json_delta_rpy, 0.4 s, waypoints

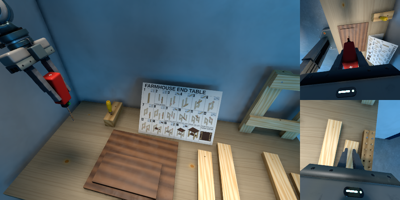R 549 -680 95, 41 1 -91, -1 -100 -1, 19. L 470 393 510, 0 -31 -95, 100 0 0, 42. Base. Head 11 40. Camera 138 16 818, 75 15 -65, 19 -98 0

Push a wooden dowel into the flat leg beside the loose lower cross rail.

{"right": {"position": {"x": 11.6, "y": -76.8, "z": 4.0}, "rotation": {"roll": -0.4, "pitch": -5.4, "yaw": 0.1}}, "left": {"position": {"x": -0.1, "y": -0.3, "z": 1.1}, "rotation": {"roll": -0.1, "pitch": 0.0, "yaw": 0.0}, "grip": 0.25}, "base": {"forward": -0.1, "left": 0.1, "turn_left": 0.0}, "head": {"pan": 0.1, "tilt": 0.2}}
